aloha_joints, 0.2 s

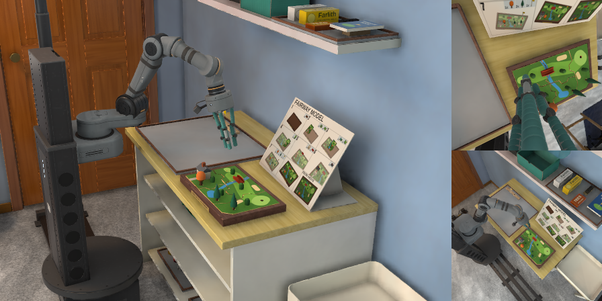R joints 12 44 22 89 -18 62 -97, 460 -411 131, 14 -24 -96, 39 -88 28, 24. Torso joints 572. Base. Camera -504 -2200 975, 43 81 -39, 88 -47 0
[0.206, 0.776, 0.378, 1.551, -0.319, 1.088, -1.689, 0.19, 0.572, 0.000, 0.000, 0.000]

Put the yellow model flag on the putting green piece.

[0.151, 0.710, 0.345, 1.587, -0.357, 1.145, -1.758, 0.19, 0.572, 0.000, 0.000, 0.000]
